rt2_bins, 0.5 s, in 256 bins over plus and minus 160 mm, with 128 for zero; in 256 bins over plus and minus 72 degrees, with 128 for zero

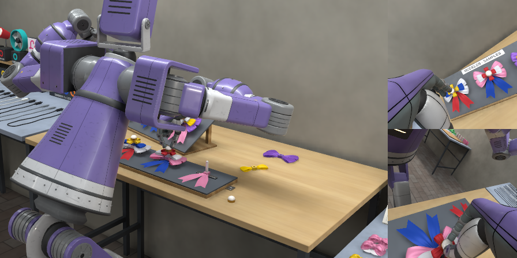R 305 3 81, 1 1 -100, -49 87 1, 1, tips 15 35 125, 16 60 126, 7 44 75, -10 40 66. L 387 380 250, 0 0 -100, -100 0 0, 96, tips 15 12 123, 21 -106 124, 4 -106 125, -13 -107 122. Base. Camera -947 -1074 690, 75 58 -32, 62 -78 3

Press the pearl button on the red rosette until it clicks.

0 129 129 135 128 128 128 255 127 127 128 128 128 128 128 128 127 128 128 126 128 128 128 128 128 128 0 128 128 128 128 128 128 128 128 128 128 128 128 128 128 128
